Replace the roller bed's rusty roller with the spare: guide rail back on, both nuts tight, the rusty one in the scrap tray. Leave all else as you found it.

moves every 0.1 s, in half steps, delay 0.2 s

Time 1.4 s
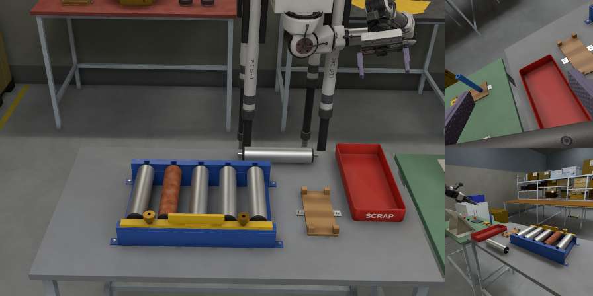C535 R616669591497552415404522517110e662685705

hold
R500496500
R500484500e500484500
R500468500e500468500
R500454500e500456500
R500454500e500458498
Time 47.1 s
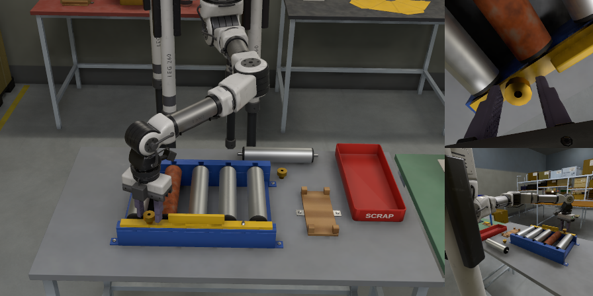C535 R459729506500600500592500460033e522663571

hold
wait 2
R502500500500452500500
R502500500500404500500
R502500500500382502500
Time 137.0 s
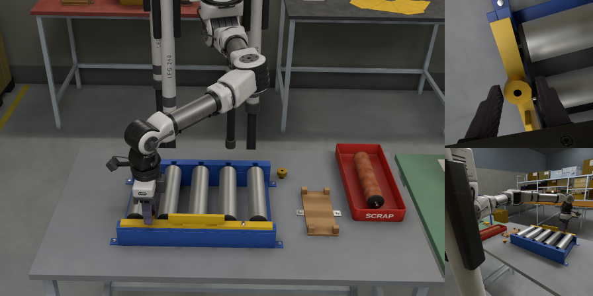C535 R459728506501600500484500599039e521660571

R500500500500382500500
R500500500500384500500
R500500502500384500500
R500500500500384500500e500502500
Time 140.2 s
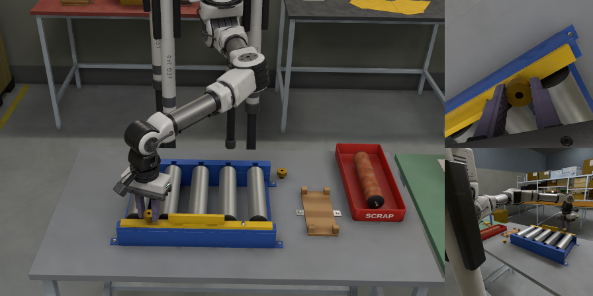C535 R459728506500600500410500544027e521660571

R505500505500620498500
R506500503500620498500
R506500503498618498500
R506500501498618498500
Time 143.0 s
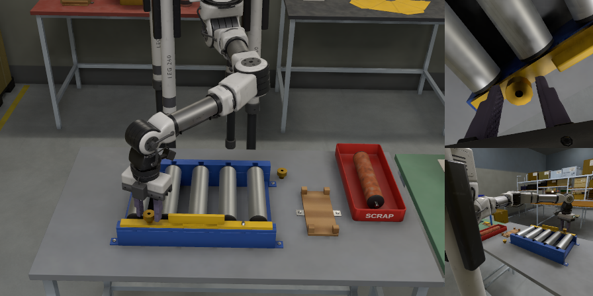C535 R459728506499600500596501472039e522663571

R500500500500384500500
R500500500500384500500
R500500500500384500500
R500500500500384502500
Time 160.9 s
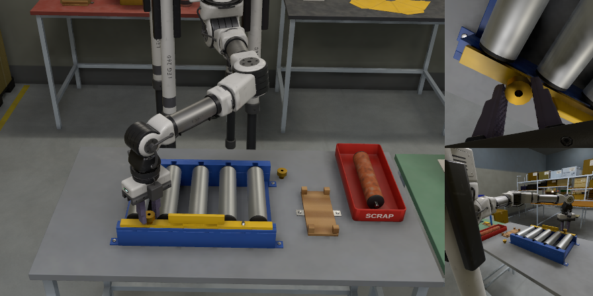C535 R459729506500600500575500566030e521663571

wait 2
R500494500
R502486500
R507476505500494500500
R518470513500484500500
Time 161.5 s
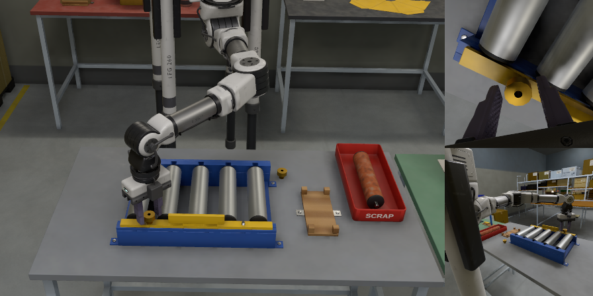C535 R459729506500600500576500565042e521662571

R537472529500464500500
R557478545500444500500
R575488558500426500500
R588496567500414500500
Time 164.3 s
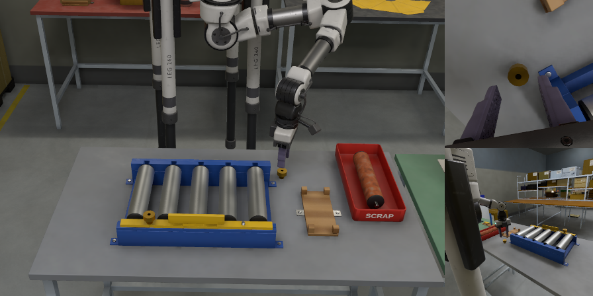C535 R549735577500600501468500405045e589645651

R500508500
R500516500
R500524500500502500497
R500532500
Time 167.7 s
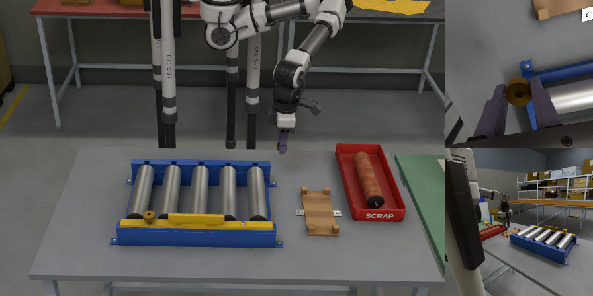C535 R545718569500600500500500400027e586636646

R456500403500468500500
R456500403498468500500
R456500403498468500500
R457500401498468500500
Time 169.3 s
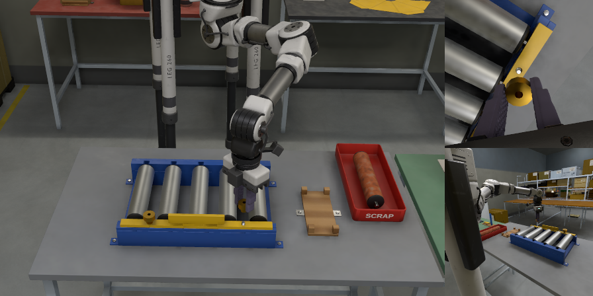C535 R517718505500600500568500426027e553644587

R502506500500498500500
R502512500502496500500
R502522500502492500500
R500528500500488500500
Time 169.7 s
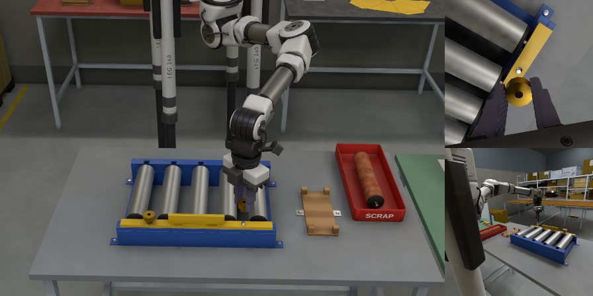C535 R517718506500600499568499427027e553644588

R500530502500490500500
R500526502500492500500
R500520500
R500516500
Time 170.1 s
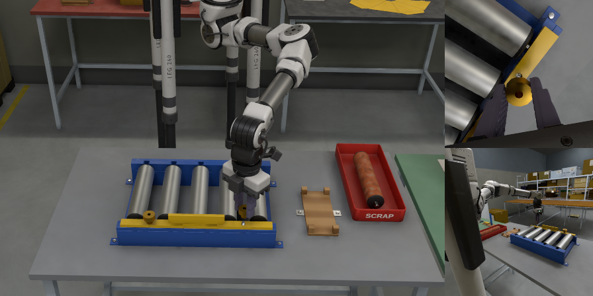C535 R518723506500600500573500431027e553647587

R500512500
R500508500500508500500
R500504500500550500500
R500504498500594500500
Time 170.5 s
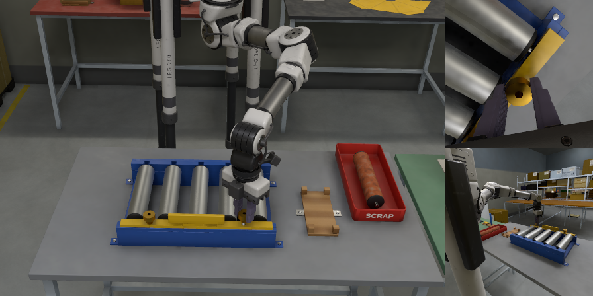C535 R518727506500600500574500433027e553648586

R500504498500618500500
R500504498500624500500
R502502498500624500500
R504500499500622500500
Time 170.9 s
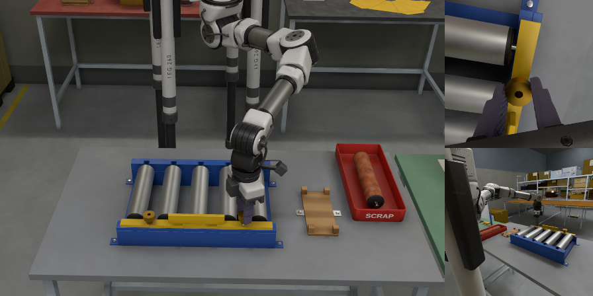C535 R518727506500600500527500404027e553651586

R504500499500622500500
R504500501500622500500
R504500501500622498500
R502500500500622498500
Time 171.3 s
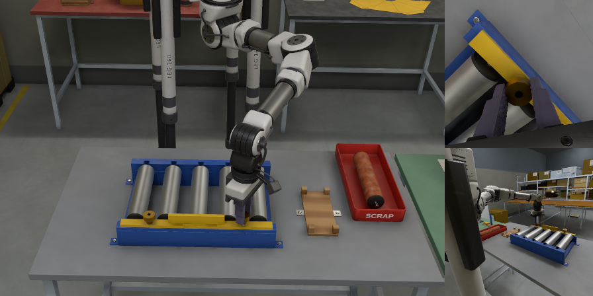C535 R517728505500600500441500419027e554654587

R502500500500624498500
R500500500500624498500
R502500500500622498500
R502500500500622498500
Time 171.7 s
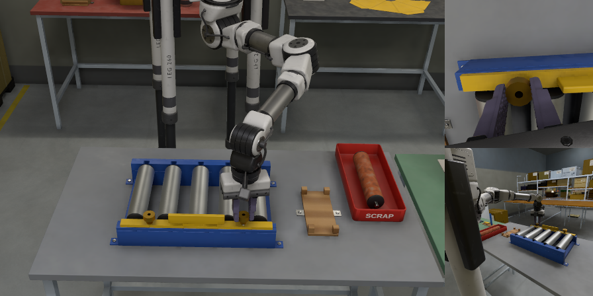C535 R517728505500600500400500507027e555657587

R502500500498624498500
R502500500498624500500
R502500500498622500500
R502500500498622500500
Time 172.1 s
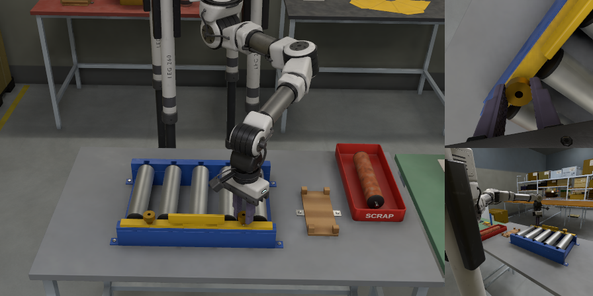C535 R517728505500600500434500575027e556658587

R502498500498622500500
R502496500498624500500
R502494500498624500500
R502494500498622500500
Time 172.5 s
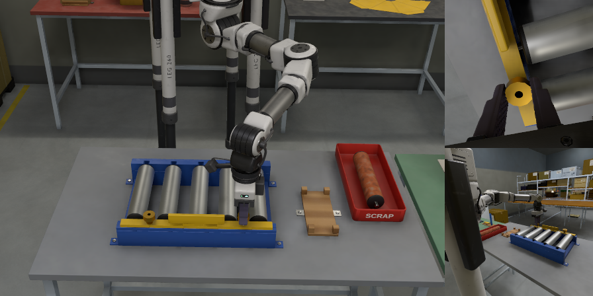C535 R517728506500600500528500596027e556660587

R502492500498622500500
R502490500498624500500
R502488500498624500500
R502486500500614500500
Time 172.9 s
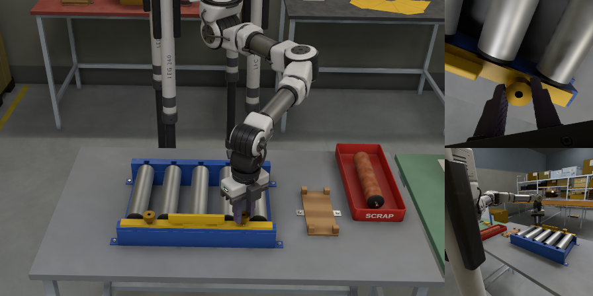C535 R517728506500600500593500538027e556661587

R502486500500572500500
R502486500498528500500
hold
hold
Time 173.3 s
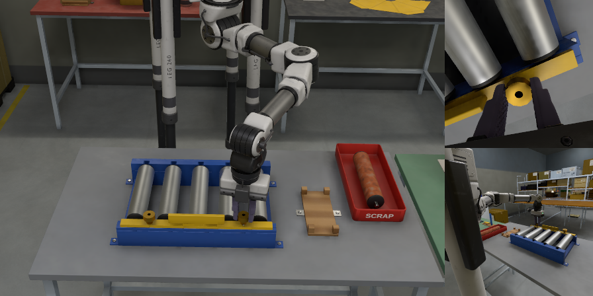C535 R517728506500600501597500475027e556662587

R502490500
R502494500500498500512
hold
hold
hold
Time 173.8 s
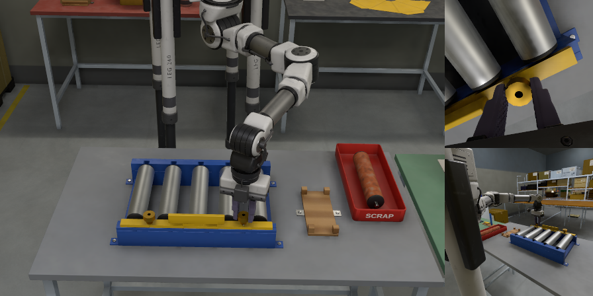C535 R517728506500600501596500472027e556662587

hold
hold
hold
hold
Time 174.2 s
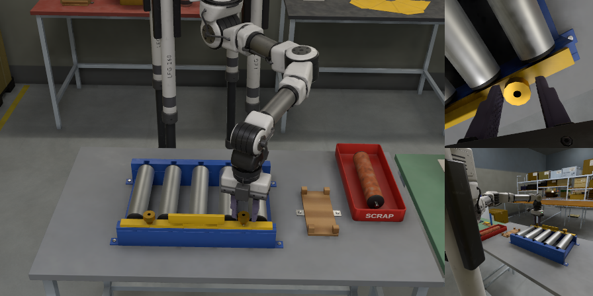C535 R518727506500600500596500473039e556661587

hold
R500502500500454500500
R498502500498406500500
R498500502498384500500
R500500502500384502500
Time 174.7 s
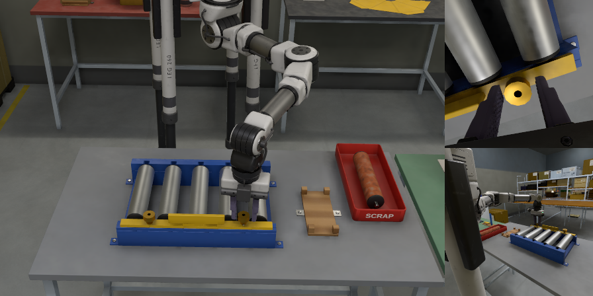C535 R518727506500600500600500505039e556661587

R500500500500384502500
R500500500500382500500
R500500500500382500500
R500500500500384500500
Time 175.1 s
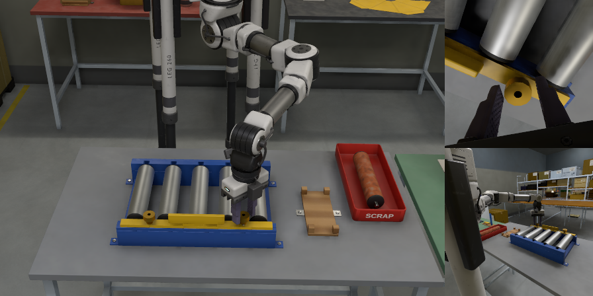C535 R517728506500600500562500579039e556660587

R500500500500384500500
R500500500500382500500
R500500500500382500500
R500500500500384500500
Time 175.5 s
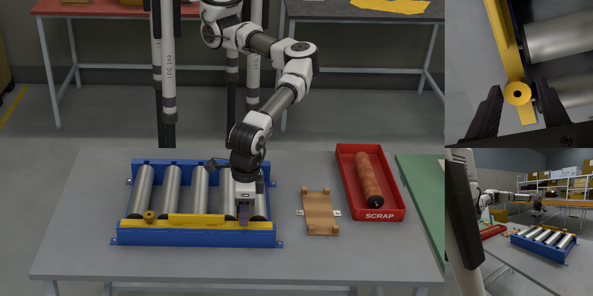C535 R517728506501600500492500600039e556659587

R500500500500384500500
R500498500500384500500
R500498500498384500500
R500500500498382500500
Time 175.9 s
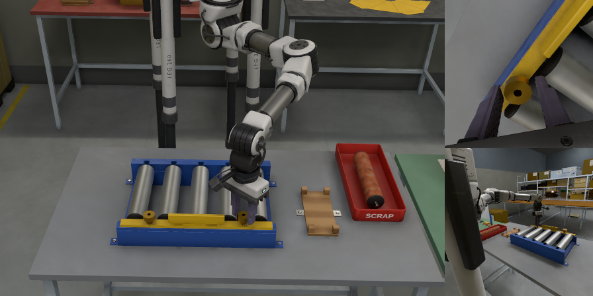C535 R517727506501600501414500551039e555657587

R500502500500382502500
R500500500500384502500e500496500
R500498500500384500500
R500500500500382500500
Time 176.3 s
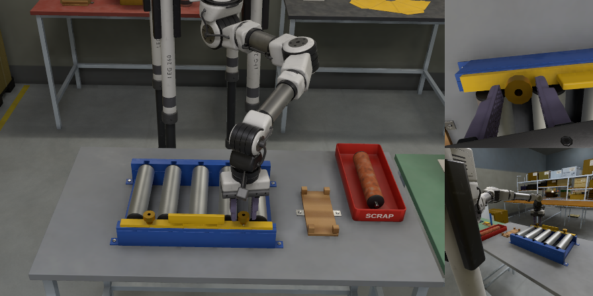C535 R517728506500600500405500468039e555655587

R500500500500382500500
R500500500500384500500
R500500500500384500500
R500500500500384500500
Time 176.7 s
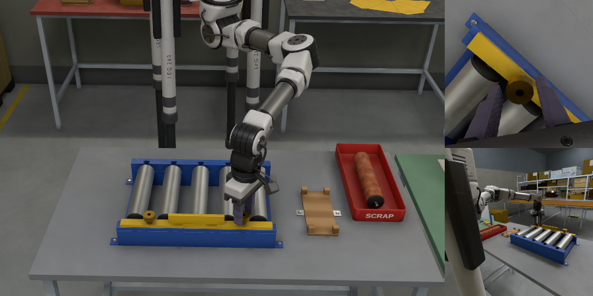C535 R517727506500600500452500412039e555653587

R500500500500384500500
R500500500500390500461
R500500502500430500500
R500500500500474500500
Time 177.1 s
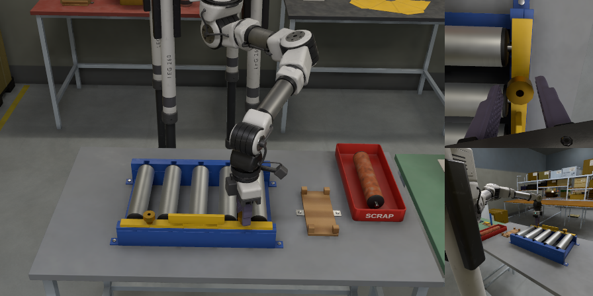C535 R517727506500600500534500406039e554650587

hold
hold
hold
R498500502502508500500
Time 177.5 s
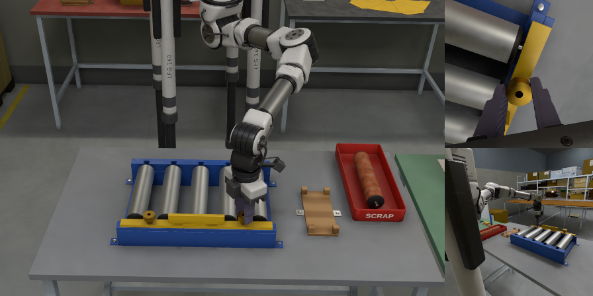C535 R518727506500600500553500415027e553649586

R498500502502548500500
R498500502502592500500
R498500502502614500500
R497500504502618500500
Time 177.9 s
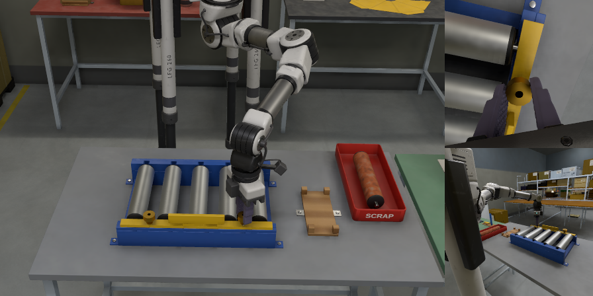C535 R518727506500600500533500406027e553650586

R497500504502618500500
R497500504502620500500
R497500504502620500500
R499500504500620498500
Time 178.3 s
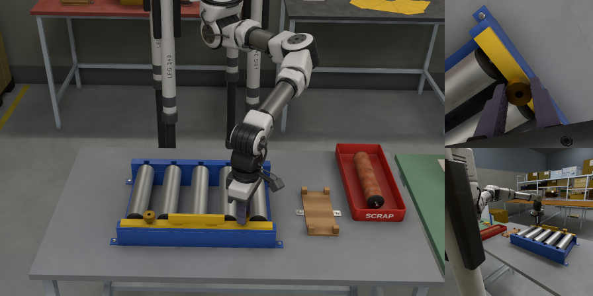C535 R518727505500600500452500412027e554653587

R499500506500620498500
R499500506502618498500
R499500506502618498500
R499500506502620498500
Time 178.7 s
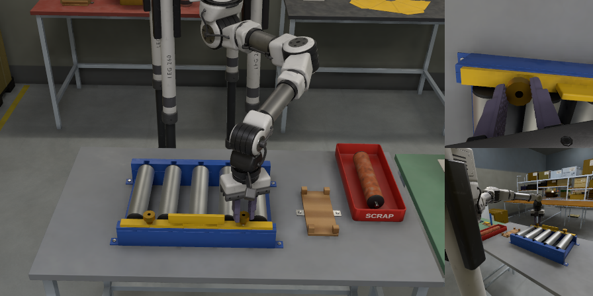C535 R517728505500600499402500479027e555655587

R501500506502620498500
R501500504500620498500
R501500504500618498500
R501500504500618498500
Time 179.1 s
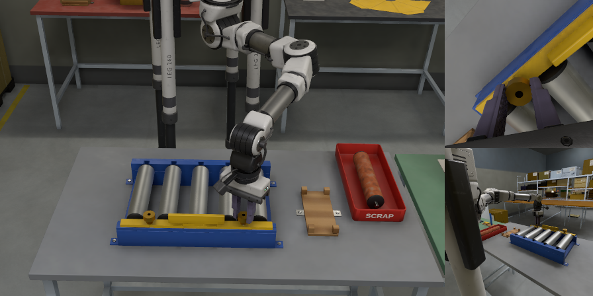C535 R517728505500600500420500560027e555657587

R501500504500620498500
R501500504498620498500
R502500502498618498500
R502500502498618498500
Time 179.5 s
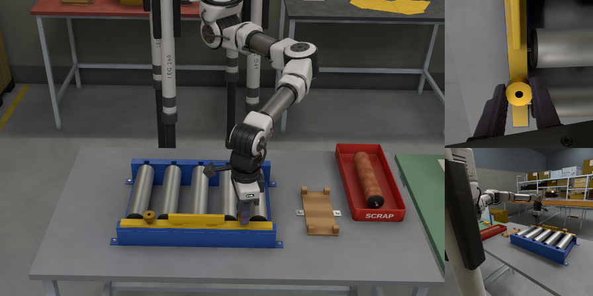C535 R517728506499600500493500600027e556659587

R502500502498620498500
R502500502498620498500
R502500500500618500500
R502500500500618500500
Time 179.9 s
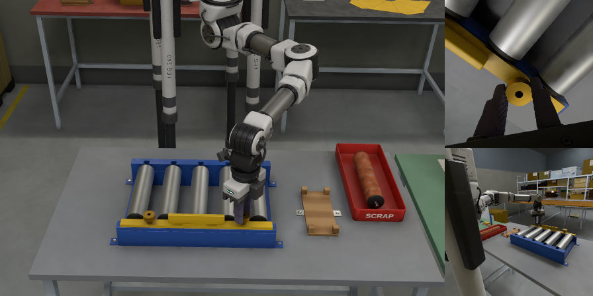C535 R517728506500600500571500571027e556660587

R502500500498618500500
R500500500500610500512
R500500500500570500500
R500500500498528500500
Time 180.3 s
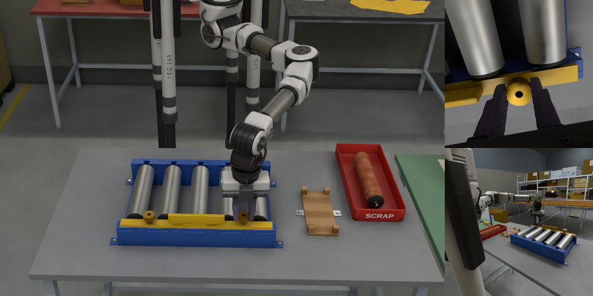C535 R517728506500600500600500493027e556661587

hold
hold
R500500500
hold
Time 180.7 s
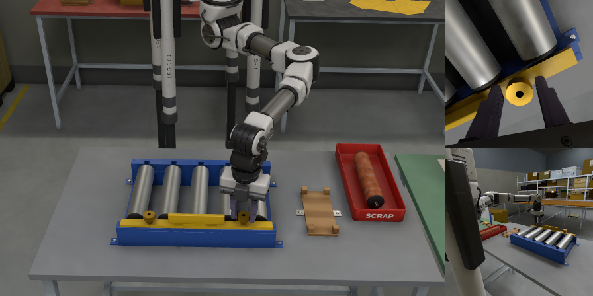C535 R517728506500600500596500472039e557662587

hold
R500500500502452500500
R500500500502404500500
R500500500500384500500
R500500500500384500500
R502500500500384500500
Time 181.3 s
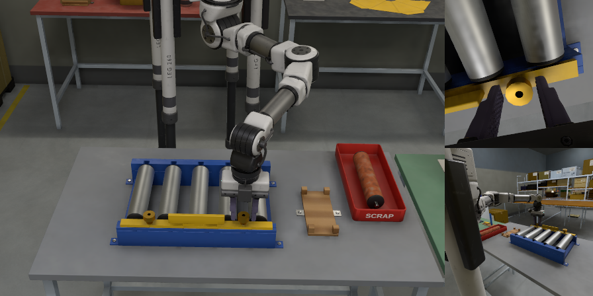C535 R517728506500600500600500505039e556661587

R500500500500384500500
R500500500500384500500
R500498500500384500500
R500498500500384502500
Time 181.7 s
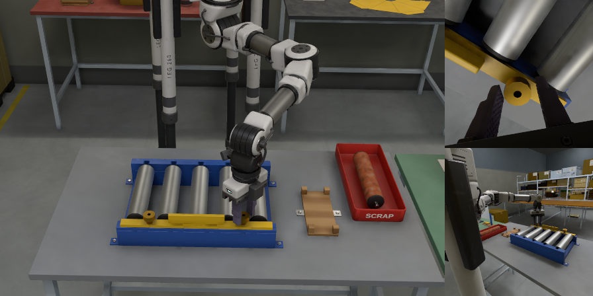C535 R518728506500600500562500578039e556660587

R500500500500384502500
R500502500500382500500
R500500500500382500500
R500500500500384500500e500500500
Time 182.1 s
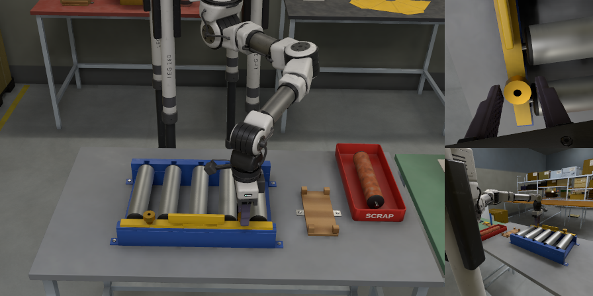C535 R518728506500600500482500598039e556658587

R500500500500384500500
R500500500500384500500
R500500500500384500500
R500500500500384500500
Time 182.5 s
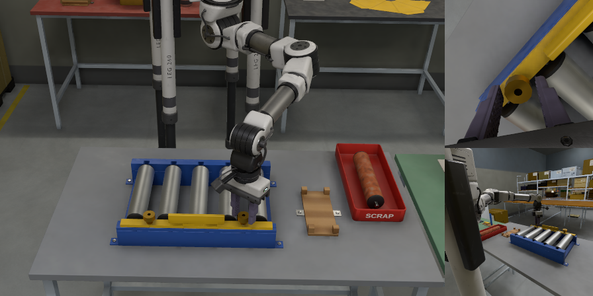C535 R518728506500600500414500551039e556658587

R500500500500382500500
R500500500500382500500
R500500500500384500500
R500500500500384500500
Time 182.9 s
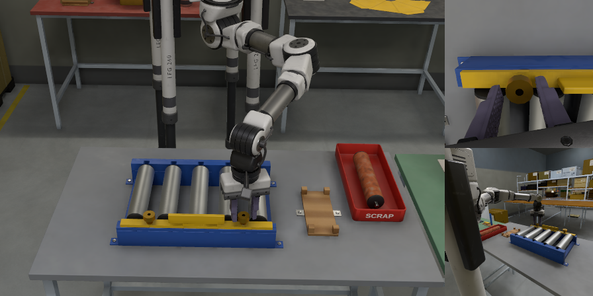C535 R518728506500600500409500459039e555655587

R500500500500384500500
R500500500500384500500
R500500500500382500500
R502500500500382500500
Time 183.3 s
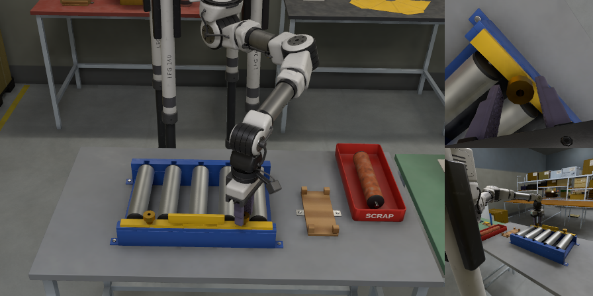C535 R517728506500600500471500404039e554653587

R500500500500392500461
R500500500500432500500
R500500500500474500500
hold
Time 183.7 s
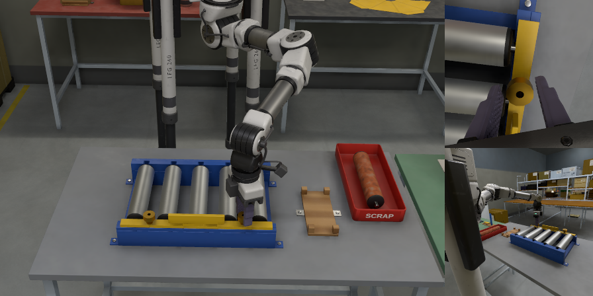C535 R518728506500600500542500409039e554651586

hold
hold
hold
hold
hold
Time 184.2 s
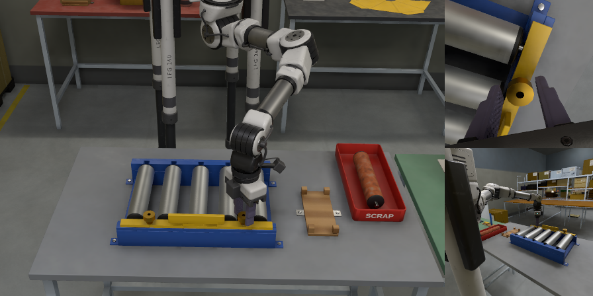C535 R518728506500600500552500415039e553650586

hold
R498500500500508500500
R498500500500546500500
R498500502500590500500
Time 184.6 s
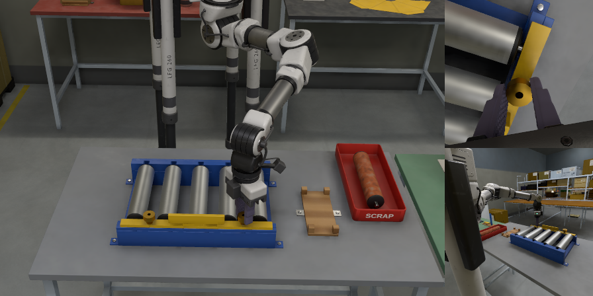C535 R518728506500600500552500415027e553650586

R498500502500612500500
R498500502500618500500
R498500502500618500500
R497500504500618500500
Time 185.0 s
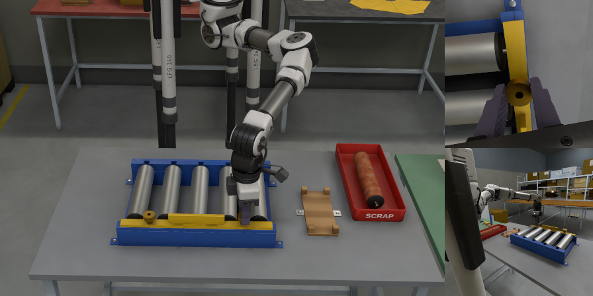C535 R518728506500600500501500400027e554652587

R497500504500618500500
R499500504500618500500
R499500506500618500500
R499500506500618500500
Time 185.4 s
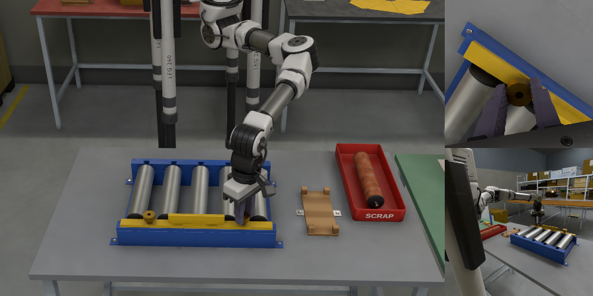C535 R518728505500600500426500433027e555654586

R499500506500618500500
R501500506500618500500
R501500506500618498500
R501500506502618498500
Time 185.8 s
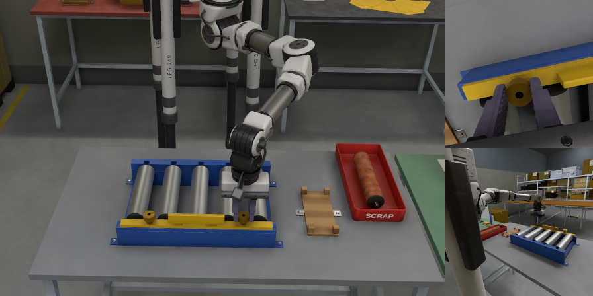C535 R517728505500600499401500512027e555657587

R503500505502618498500
R503500505500618498500
R503500505500618498500
R504500503500618498500
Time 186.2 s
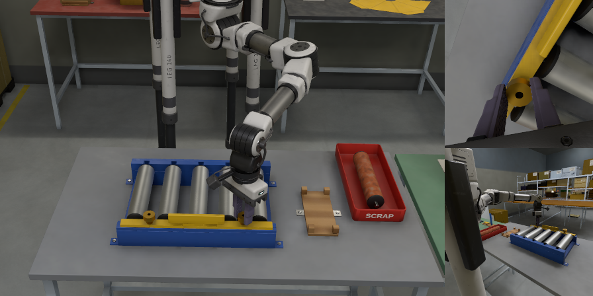C535 R517728505499600499444500583027e556659587

R506500503500618498500
R506500503498618498500
R504500501498618498500
R504500501498618498500
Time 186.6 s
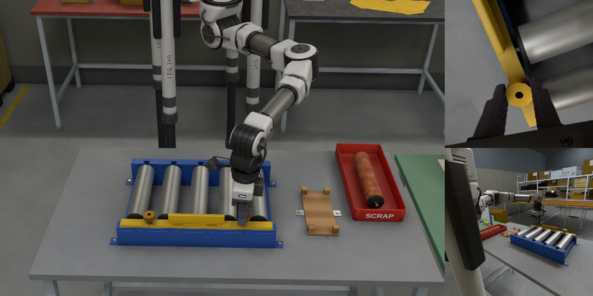C535 R517728506499600500536500593027e556660587

R504500501498616498500
R504500499498616500500
R502500498498616500500
R502500498498610500512
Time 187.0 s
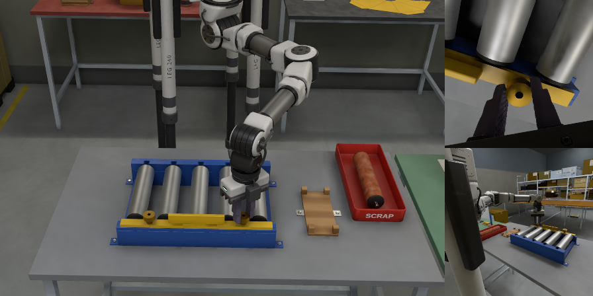C535 R517728506499600501590500544027e556661587

R500498498498570500500
R500498498498526500500
hold
hold
